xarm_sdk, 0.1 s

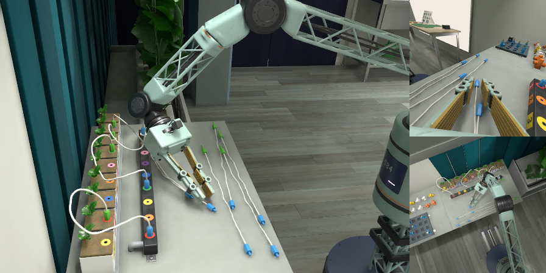R 835 109 864, -46 74 -50, 85 53 0, 24. Base. Camera 1007 1041 1583, -16 -86 -49, -99 16 4
arm.set_servo_cartesian([834.7, 108.8, 864.5, 179.9, -60.2, 122.0])
arm.set_gripper_position(116)
base.move(0.0, 0.0, 0.0)

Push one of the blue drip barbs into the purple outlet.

arm.set_servo_cartesian([826.8, 121.6, 849.4, 180.2, -60.0, 121.9])
base.move(0.1, 0.0, 0.0)
